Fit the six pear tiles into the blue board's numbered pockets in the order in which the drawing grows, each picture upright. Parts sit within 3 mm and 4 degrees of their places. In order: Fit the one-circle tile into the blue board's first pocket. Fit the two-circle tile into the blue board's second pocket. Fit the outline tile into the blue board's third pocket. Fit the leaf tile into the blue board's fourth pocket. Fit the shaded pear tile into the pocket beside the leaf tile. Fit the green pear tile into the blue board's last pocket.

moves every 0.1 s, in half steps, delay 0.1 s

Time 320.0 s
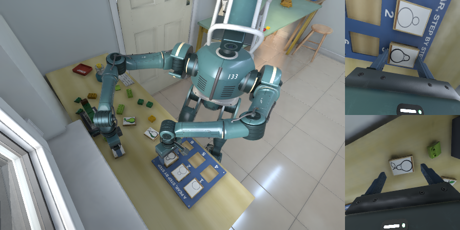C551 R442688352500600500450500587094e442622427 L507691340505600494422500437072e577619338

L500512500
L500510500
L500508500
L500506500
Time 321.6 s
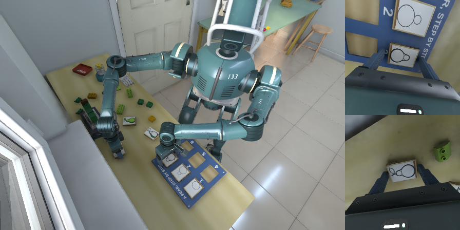C551 R442697352500600501452500588073e442624425 L507692340506600493422500437092e577619338

L544440499
L571442499
L593456500500500500518e591452470
L605466500
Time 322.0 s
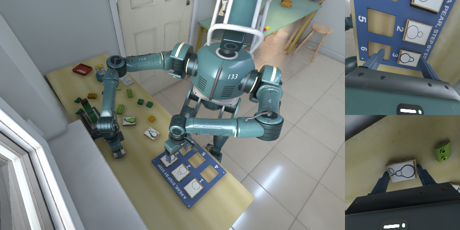C551 R442697352500600501452500588072e442624425 L521681340505600493422499437093e591609332

L609474502
L611480501
L611482501
R500490500 L611484501
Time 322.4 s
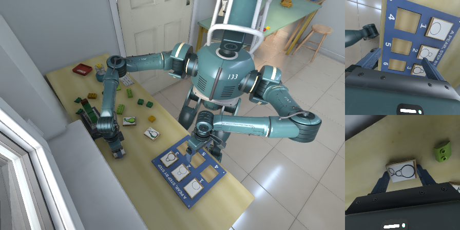C551 R442697352500600500452500588072e442624425 L545675340505600493422499437110e614604328

R502478500 L611486499e612486507
R514460498500504500500 L613486499
R531446493500510500500 L613484501
R556446485500520500500 L613484501
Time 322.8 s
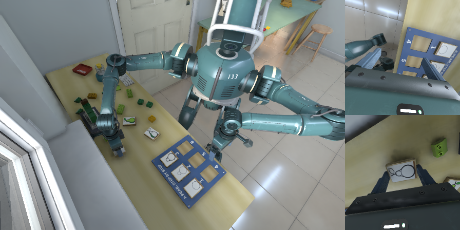C551 R445689351500600500455500589072e442621426 L570672340505600493422499437110e640603331

R580454480500530500500 L611486499
R595466475500536502500 L613486499
R603480474502538500500 L611486499
R605490474500538500500e527482449 L605486500
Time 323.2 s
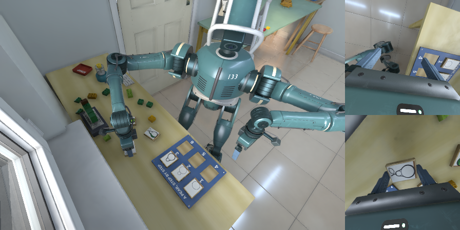C551 R465681346500600500479499598072e446617418 L593669340504600493422499437110e666610342

R607496474500538500500e532482445 L595488500
R607498474500540500500e536484444 L575490501
R605500474500540498500 L553494500
R605500474500540498500 L530496499
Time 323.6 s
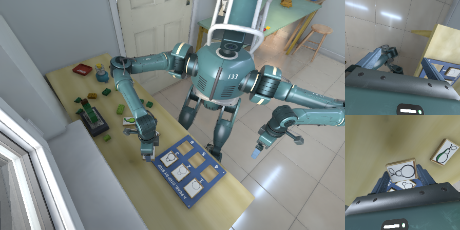C551 R488681340500600500508500600072e453614405 L610666340505600494422499437110e681619355

R607500472500540500500 L514498498
R605500472500538500500
R605500474500538500500
R607500474500540500500
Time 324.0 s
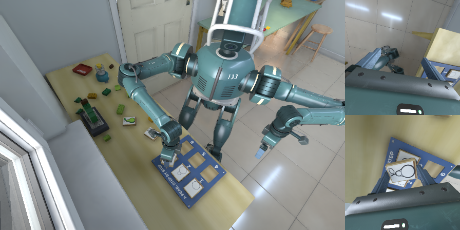C551 R511681333500600501536500593072e466613392 L612666340505600494422500437110e682620356

R607500474500540500500
R605502472500540498500
R605506472500540498500e584500455
R601510474500536500500
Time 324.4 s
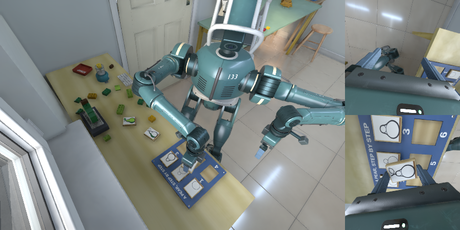C551 R535681327500600501563499578072e483613380 L611666340505600494422500437110e682620356

R593514476498534500500
R572522481498526500500
R549526489500518500500
R527522494500510500500
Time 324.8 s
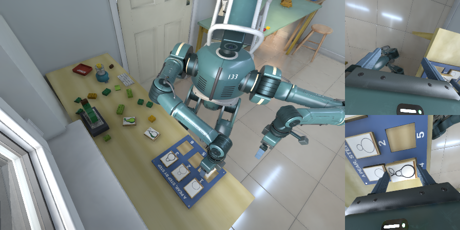C551 R551686323500600501577500564072e498616374 L612666340505600494422500437110e682620356

R512514496
R502506498500502498500
R500502500
hold
